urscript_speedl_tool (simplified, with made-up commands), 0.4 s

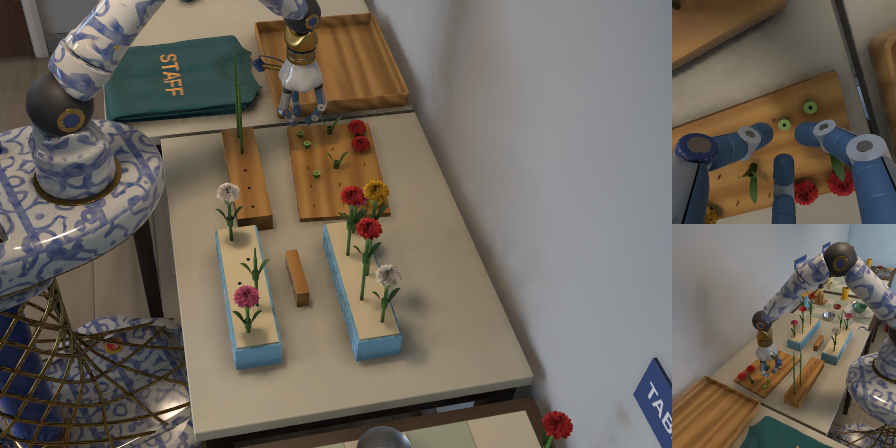R -29 1128 1415, 0 100 -2, 68 1 73, 22, tips 0 -19 147, 16 9 147, -17 9 147. Base. Camera 1225, 3 72 70, 100 -4 0

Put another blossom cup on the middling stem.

speedl(in_tool([0.038, 0.044, 0.062, 0.02, 0.00, -0.02]), a=5)
rq_move(216)
set_thumb([0.000, 0.000, 0.000])
set_index([0.000, 0.000, 0.000])
set_middle([0.000, 0.000, 0.000])
set_base([0.000, 0.000, 0.000])
